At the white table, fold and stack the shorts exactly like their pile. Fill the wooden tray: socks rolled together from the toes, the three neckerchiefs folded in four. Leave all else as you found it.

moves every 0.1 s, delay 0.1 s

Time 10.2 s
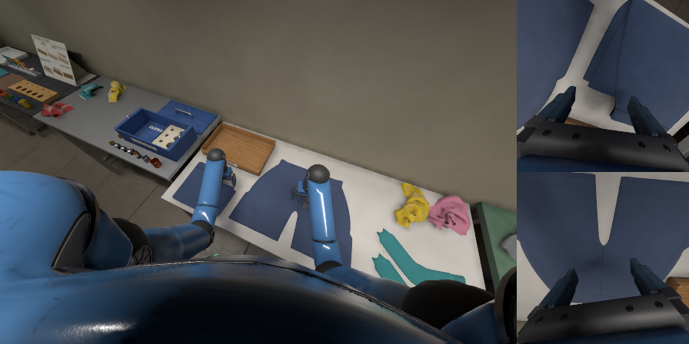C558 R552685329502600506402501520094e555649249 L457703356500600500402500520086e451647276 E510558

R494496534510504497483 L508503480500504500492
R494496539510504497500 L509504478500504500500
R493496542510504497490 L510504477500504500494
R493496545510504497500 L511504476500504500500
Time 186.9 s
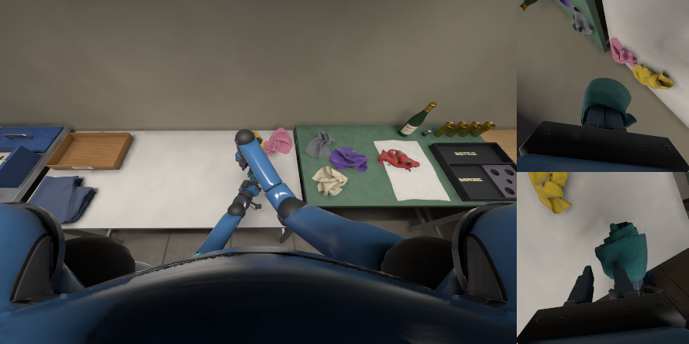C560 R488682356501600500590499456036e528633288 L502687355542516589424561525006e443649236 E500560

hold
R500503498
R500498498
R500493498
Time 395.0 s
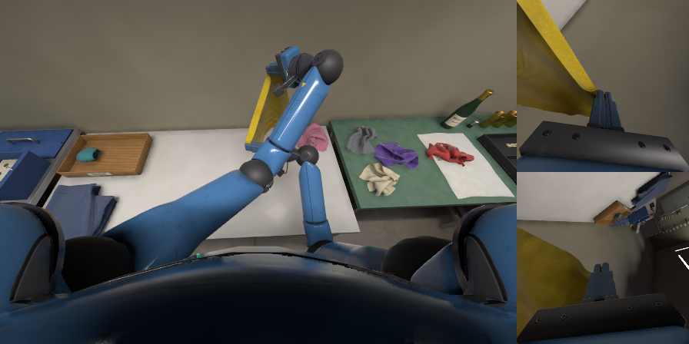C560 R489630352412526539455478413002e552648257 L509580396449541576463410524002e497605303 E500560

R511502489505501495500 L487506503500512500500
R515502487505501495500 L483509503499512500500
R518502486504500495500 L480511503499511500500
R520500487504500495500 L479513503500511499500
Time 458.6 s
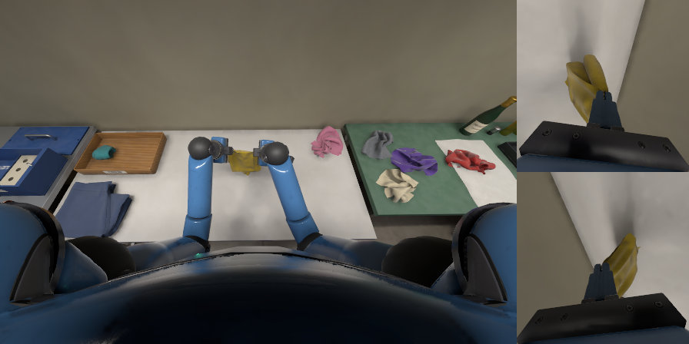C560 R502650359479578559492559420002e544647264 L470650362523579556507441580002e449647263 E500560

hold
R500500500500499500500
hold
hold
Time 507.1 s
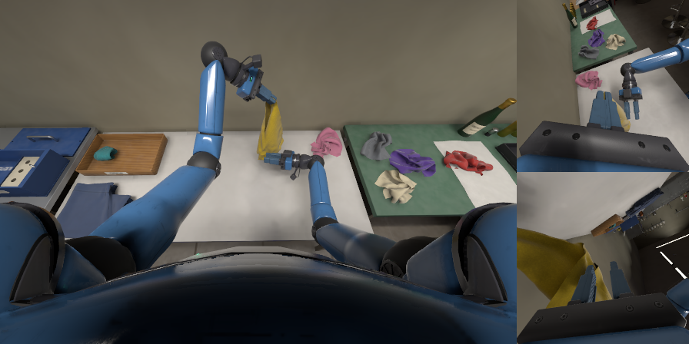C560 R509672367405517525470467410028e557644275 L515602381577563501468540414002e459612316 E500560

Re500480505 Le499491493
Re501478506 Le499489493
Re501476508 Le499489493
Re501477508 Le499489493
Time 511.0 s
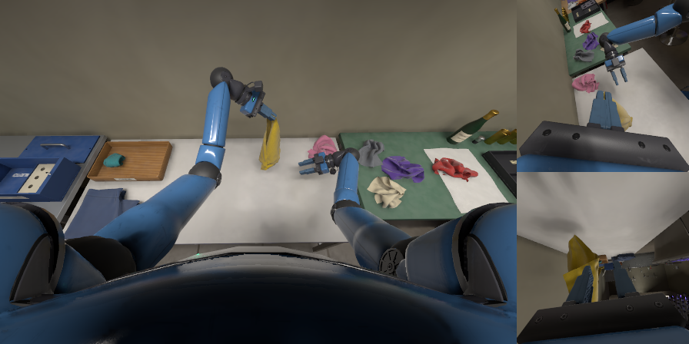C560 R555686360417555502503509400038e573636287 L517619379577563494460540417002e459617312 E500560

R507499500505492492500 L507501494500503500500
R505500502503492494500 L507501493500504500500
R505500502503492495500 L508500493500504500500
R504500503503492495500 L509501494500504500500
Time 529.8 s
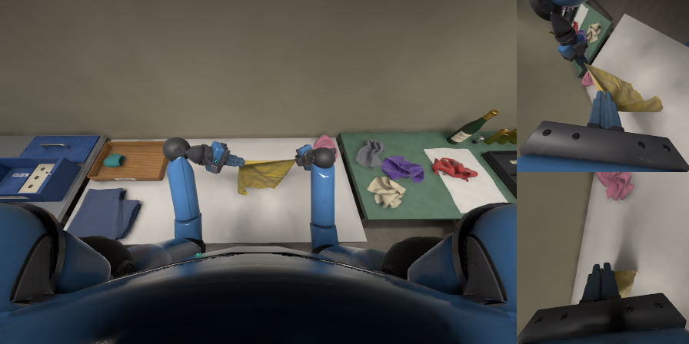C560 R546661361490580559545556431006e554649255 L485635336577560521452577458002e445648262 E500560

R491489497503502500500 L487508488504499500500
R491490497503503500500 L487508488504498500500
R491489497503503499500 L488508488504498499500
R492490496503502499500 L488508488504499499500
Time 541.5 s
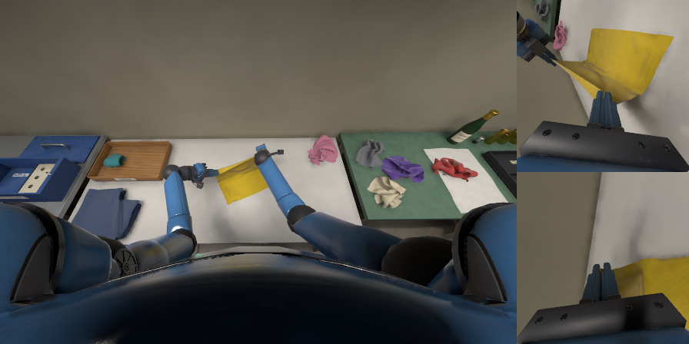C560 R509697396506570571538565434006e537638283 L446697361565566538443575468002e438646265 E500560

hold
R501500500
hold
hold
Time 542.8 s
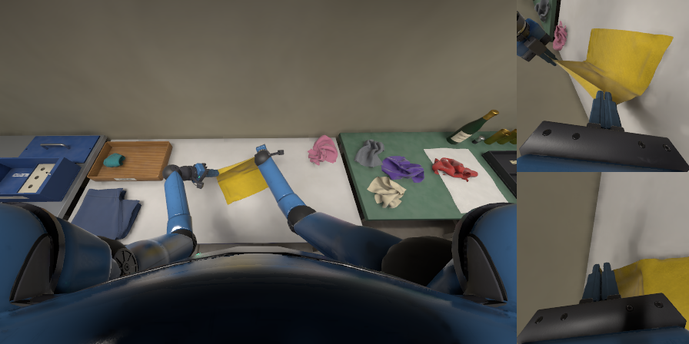C560 R509697396506570571538564434006e537639282 L447697361565566537442575468002e438646266 E500560

R505505494 L502505498500501501500
R505506493499501501500 L502507497
R506507492 L501507497500501501500
R506507492500500501500 L502508496499501501500
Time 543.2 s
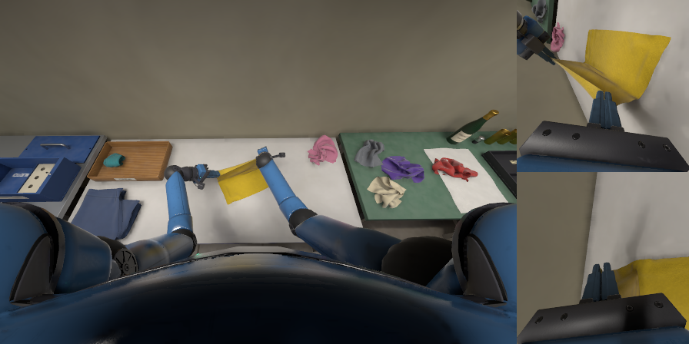C560 R511700393506571571536564433006e539640280 L448700360565567536441575468002e438646265 E500560

R505508492 L502508495499501501500
R505508493500500501500 L502508494
R505507493499500501500 L502508494500501501500
R505508493499500501500 L503508493
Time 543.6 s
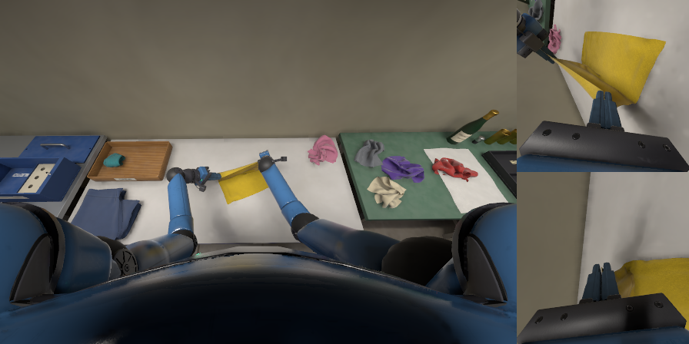C560 R513703390505571571536565433006e540642277 L449704358565567535441574469002e438647265 E500560

R504508493 L503508492499501501500
R504509492500500501500 L503508491
R505509491 L503509490
R505509491 L503510490500501502500
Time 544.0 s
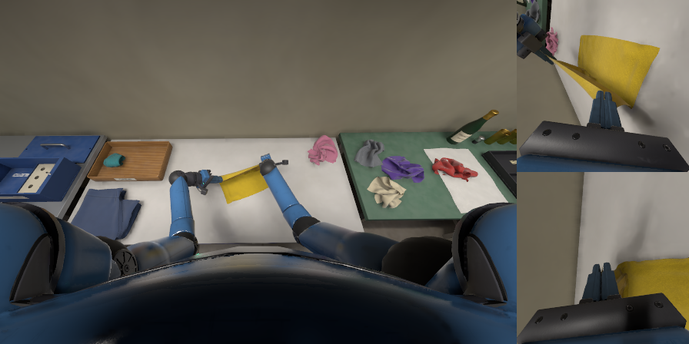C560 R515707386504571570535565432006e542643274 L451707355565568534440573469002e440647262 E500560

R505509491 L503510490
R505509491499500501500 L503509490
R505510491 L503509491
R505510492 L503510491499501501500
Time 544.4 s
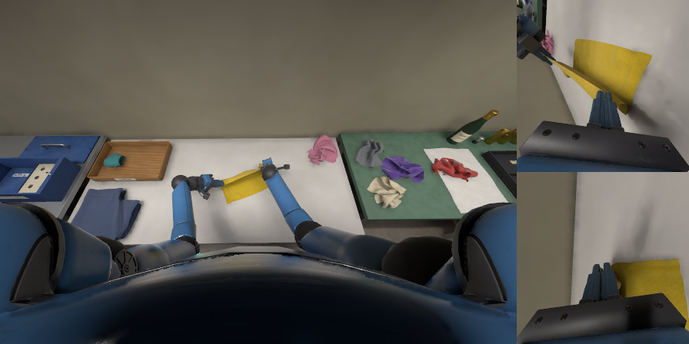C560 R517711382503572569534564432006e543645271 L452711351565569533439573469002e441648259 E500560

R504509493 L503510491
R504509493500500501500 L502509492
R504510492 L502509492
R505510492 L503510492500501501500
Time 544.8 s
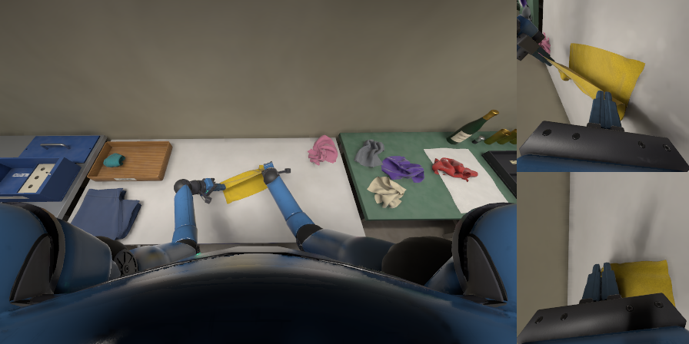C560 R518715379503572569534565432006e544645268 L454716347565569532438572469002e442648257 E500560

R505510493 L503510491
R504510493 L502509492
R504509493499500501500 L502509493
R503509494 L501509493499501501500
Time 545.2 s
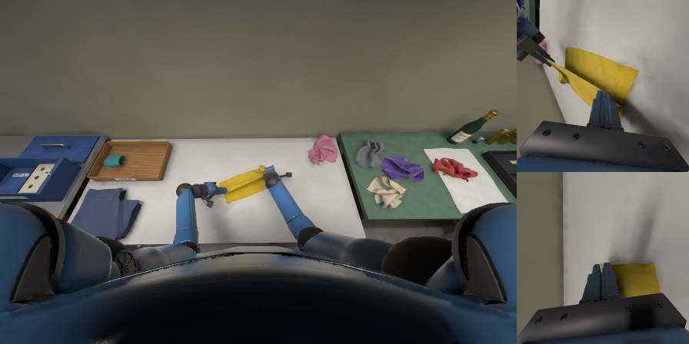C560 R520719376503572569534565432006e545646267 L456720344565569532437572470002e442649256 E500560

R503508494 L501509493
R503508495 L501508495
R503507496 L501507495
R503507496 L500507495
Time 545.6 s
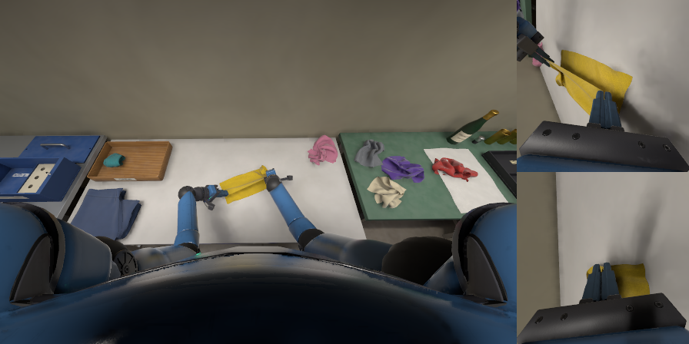C560 R521723373502573569533564431006e546646266 L457723342565570531437572470002e442649255 E500560

R502507496 L500507495500500501500
R502508497500500501500 L500507496
R502507497 L501508496
R502506497 L501507496500501501500
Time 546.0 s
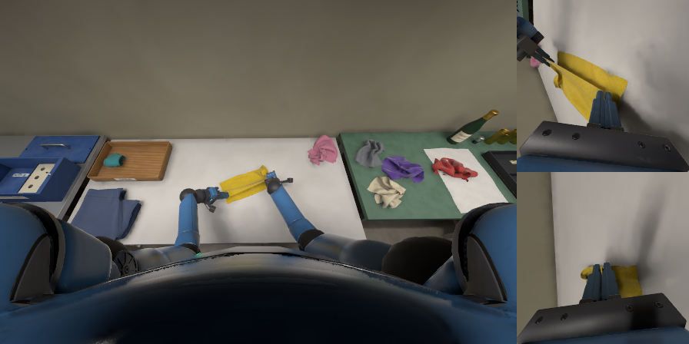C560 R522726372502572569533565431006e546646265 L457727340564570531437571470002e443649255 E500560

R502506497 L500505497
R502505498 L499505497
R501503499 L499504498
R501502500 L499502498
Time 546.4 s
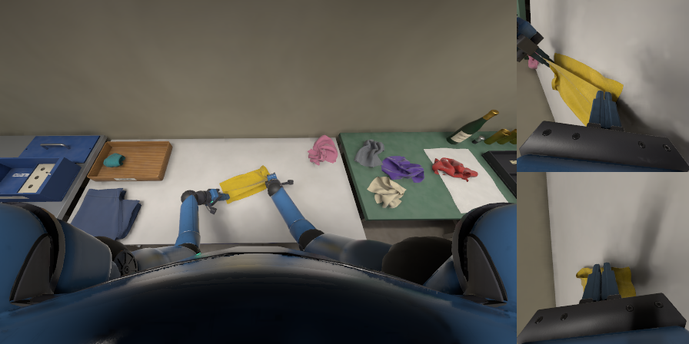C560 R522729371502572569533565431006e546646265 L458729339564570530436571471002e442649255 E500560

hold
L499500499
hold
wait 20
R500498501499502499500 L499497500
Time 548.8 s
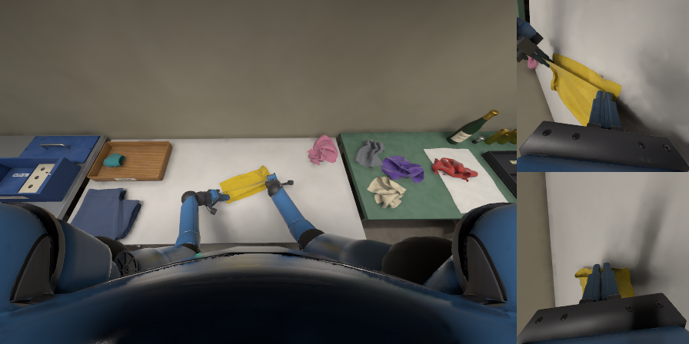C560 R522729371502572569533565431006e546646266 L458730339564570531436571471002e443649255 E500560

R500494502499502497500 L498494502
R499490504500502496500 L497491503
R498487506500503496500 L497487505
R498484507500503496500 L496485506
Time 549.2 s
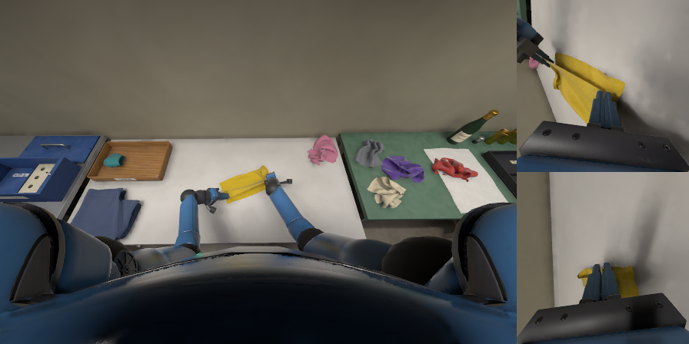C560 R522725372508573568533563429006e544646267 L457726340564570531436571470002e443649255 E500560

R498483508499502496500 L496484507
R498484508499502496500 L496484508
R497485509499503496500 L496484508
R496485510500503496500 L495485510
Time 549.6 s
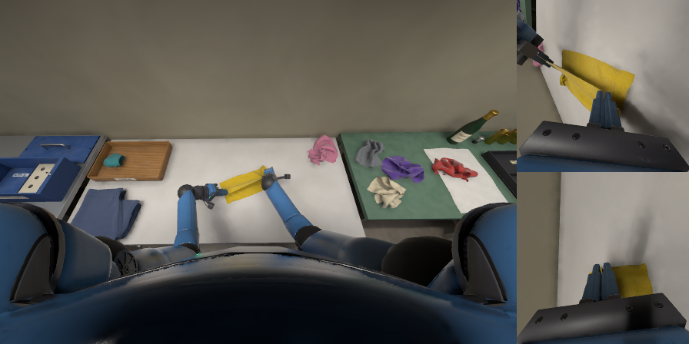C560 R521719376515573567534560428006e542645269 L456719344564571531436571470002e442649255 E500560

R496486512500503495500 L494485511
R494486514499503495500 L493485513
R493485515499503495500 L492485515
R493485516499503496500 L491486516
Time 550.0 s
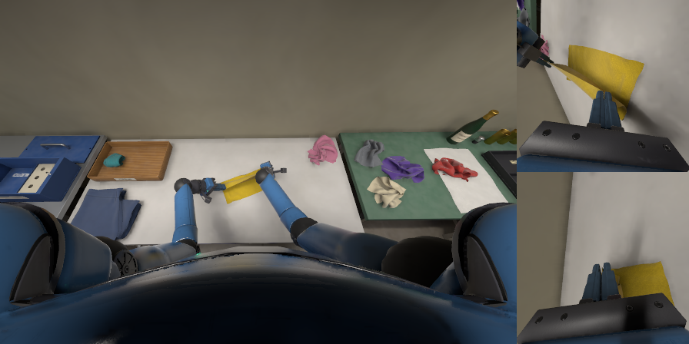C560 R518712381523572566535557426006e538642276 L453713350564571531436571471002e441648259 E500560

R493485516500503496500 L491486516
R493487515500502495500 L493487514
R495489513499502495500 L494489512
R496492510499503495500 L495492509
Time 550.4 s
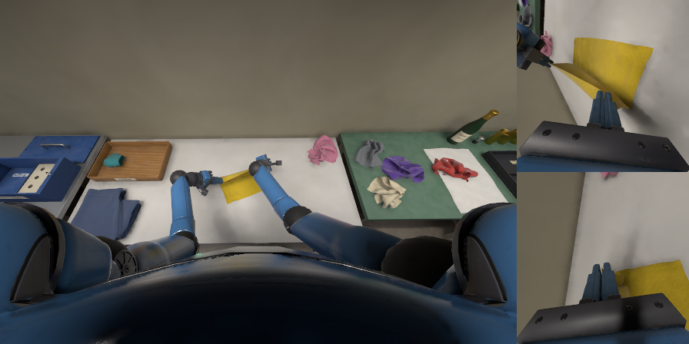C560 R515707388531570564536554424006e532636284 L450707356564571530436571470002e439647265 E500560

R497495506500503496500 L496495506
R499499501500502498500 L499499501
R501501498 L501501498
R503503495 L503503495
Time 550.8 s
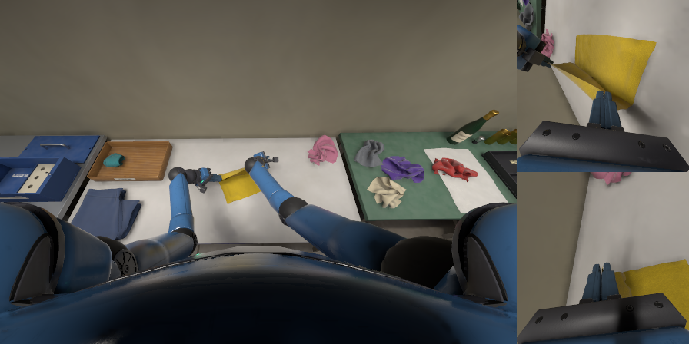C560 R515706389535569563536552423006e530634288 L449707357564571530436571470002e438646266 E500560

R504506492 L504505493
R505508491 L504508491
R505509491 L504509490
R505510490 L505509489
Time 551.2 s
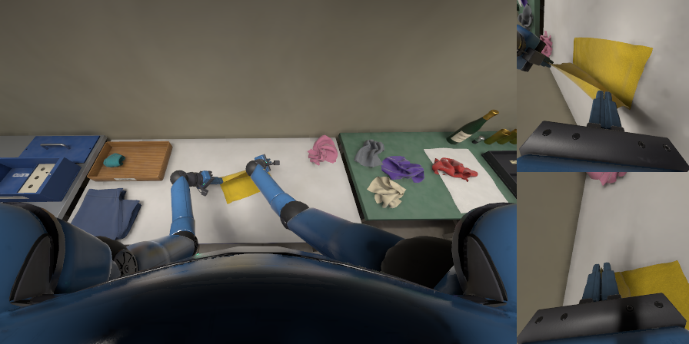C560 R516709386535569563536552423006e531635286 L450709354564571530436571470002e439647264 E500560

R505509490 L505510489
R505509490 L504510490
R504510490 L504509491
R504510491 L504509490
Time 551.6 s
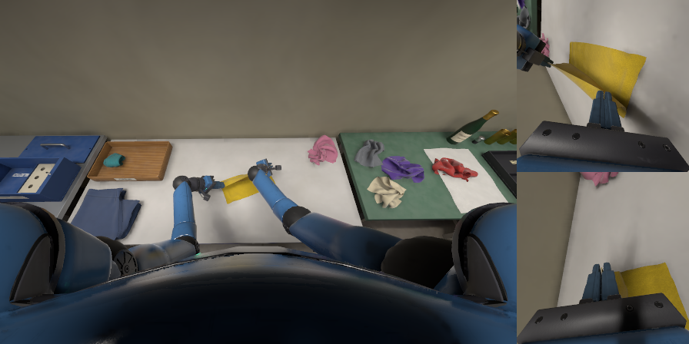C560 R518714381535569563536552423006e533638281 L453714349564571530436571471002e441648260 E500560

R504510491 L504510490
R504510491 L504510491
R504511491 L504511491
R505511491 L504511492
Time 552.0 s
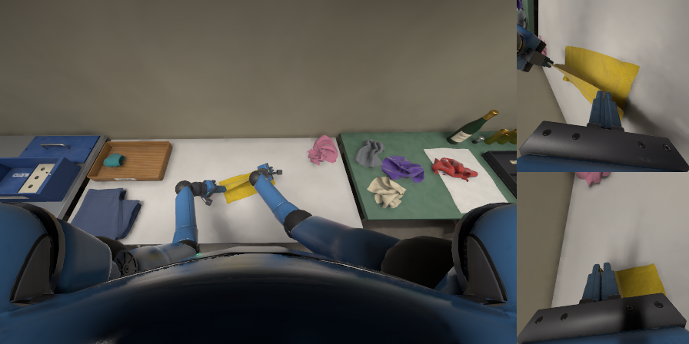C560 R520718377535569563536552423006e534640279 L455719345564571530436571470002e442648257 E500560

R504510492 L503510492
R503509493 L503509493
R503509494 L503509494
R503508495e498496503 L502508495
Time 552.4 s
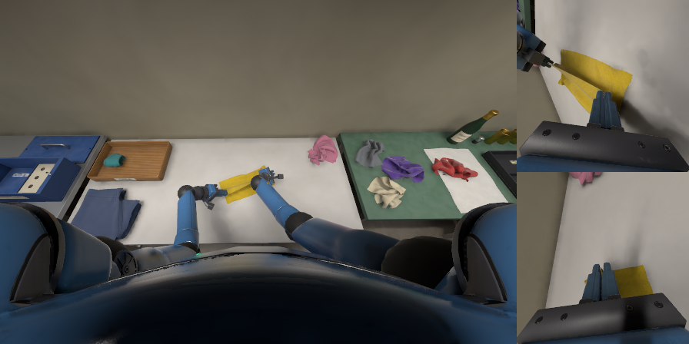C560 R522723374535569563536552423006e535640278 L456723342564571530436571471002e442649255 E500560

R502507496e498496504 L502508495
R501507497e498498503 L501507496
R502508496 L501507496
R502506497 L501506497
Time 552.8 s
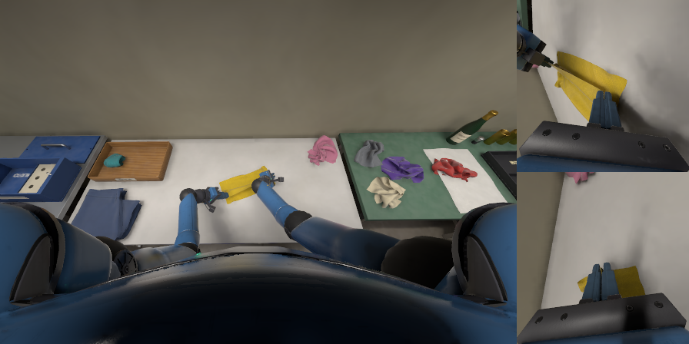C560 R522727372535569563536552423006e534640279 L457727340564571530436571471002e442649255 E500560

R502506497 L502506497
R501505497 L502505497
R501505497 L501505498
R501503499 L500503498
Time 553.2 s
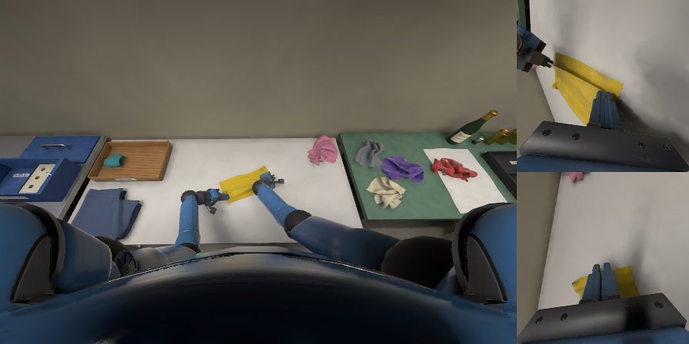C560 R523729371535569563536552423006e534639280 L458730339564571530436571471002e442649256 E500560

R501502499 L500501499
L500501499
hold
hold
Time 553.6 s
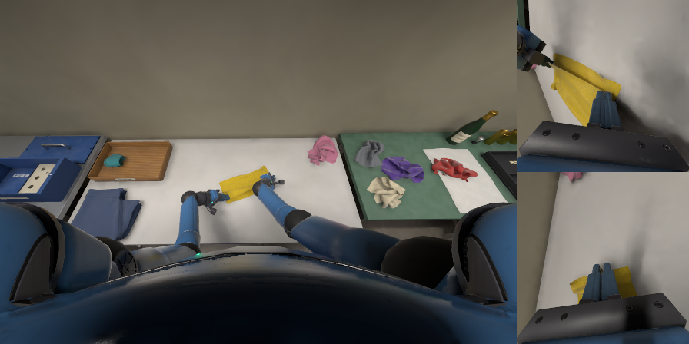C560 R523730371535569563536552423006e534639280 L458730339564571530436571471002e442649256 E500560

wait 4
R500500500500500499500
hold
hold
hold
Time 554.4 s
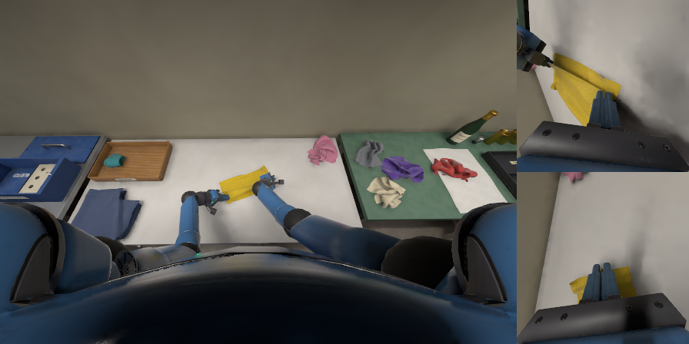C560 R523730371536569563536552423006e533639280 L458730339564571530436571471002e442649256 E500560

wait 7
R500500500500500500510 L500499500500500500506
R500499500
R500498500500500500507 L500499500500500500509
hold
R500498500500500500514 L500498500500500500506
R500498500
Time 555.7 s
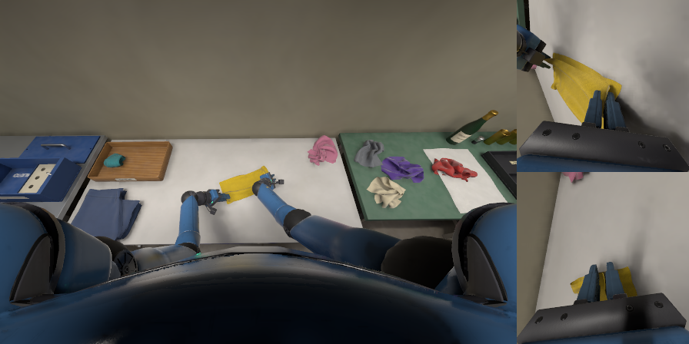C560 R523729371536569563536552423013e533639280 L458730339564571530436571470016e442649255 E500560

R500498500 L500498499
L500498499
hold
L500499500
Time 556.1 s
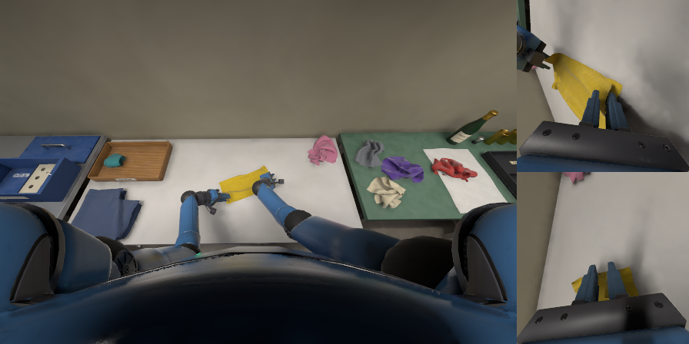C560 R523729371536569563536552423020e534639279 L457729339564571530436571470016e443649255 E500560

R501499500
R502498501 L499499499
R504498502 L496499497
R507499504 L493498495
R510499505 L490498494
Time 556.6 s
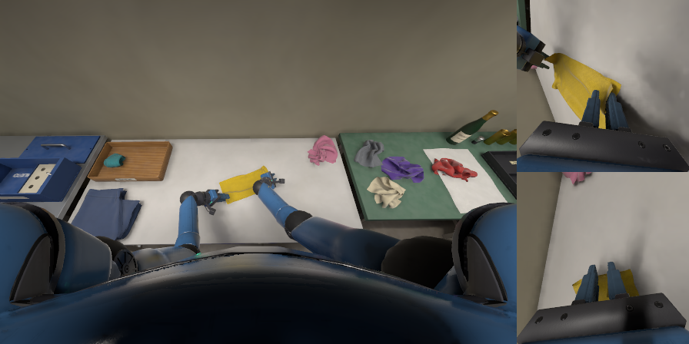C560 R525728372536569563536552423020e535640279 L456728338564570531436571470016e443649254 E500560

R512498507 L488498494
R513498508 L486498494
R515497508 L487498494
R515497507 L488497496500500501503
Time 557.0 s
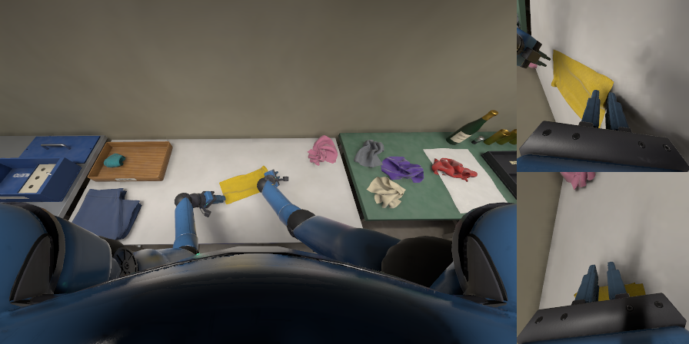C560 R531727375536569563536552423020e537640280 L450728335564570531436571471016e442649253 E500560

R515497505 L488494498501503503500
R514496504500500501503 L489491500503507505506
R514493501498501506500 L489487501504509507500
R514489498495501512505 L489484501505509507503
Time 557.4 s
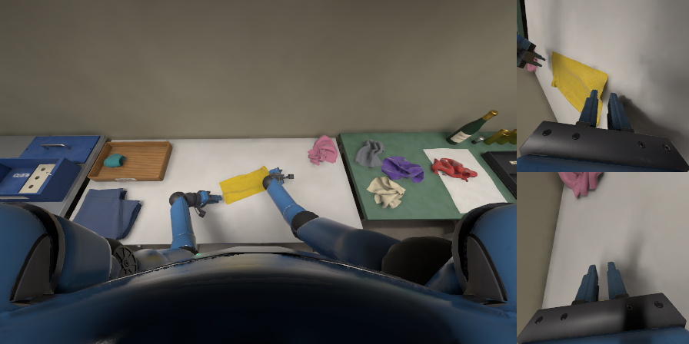C560 R537726377533571562534552422020e542642277 L445724335561574528429567479022e442649252 E500560

R514483496494501516500 L489482500505508507500
R514479494494501517500 L490480500505509507503
R513477494494501517500 L491481501505509507500
R511478494494501517505 L492483502504509507503
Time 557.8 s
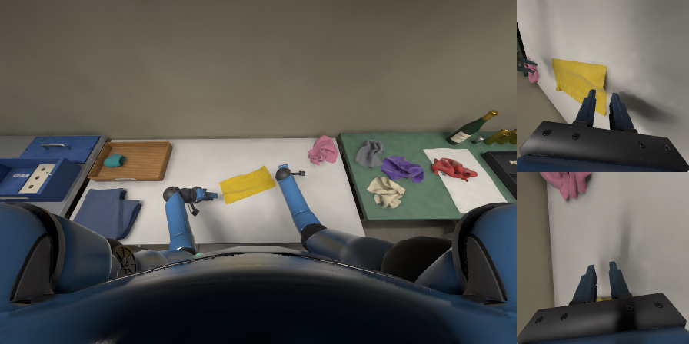C560 R542718375517582555521551417025e548645270 L441717335558577526421561492027e442649252 E500560

R508482495494501517500 L494487501504509507500
R505487497494500516500 L496491501505508507500
R502493499496500511500 L499495500503505505500
R501497500 L500498500501502502500
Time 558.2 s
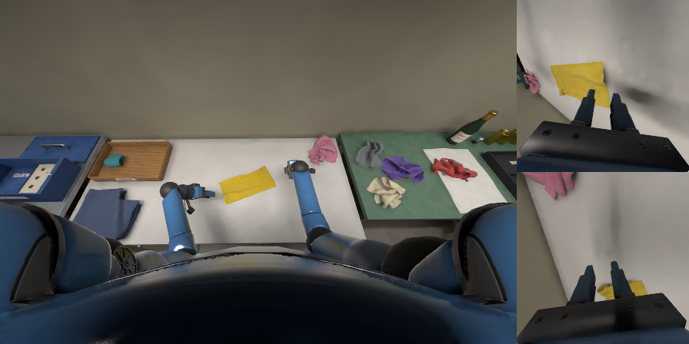C560 R546711373497588548509548413030e553646267 L439712335552582525415553506030e443649251 E500560

hold
hold
hold
L500499501
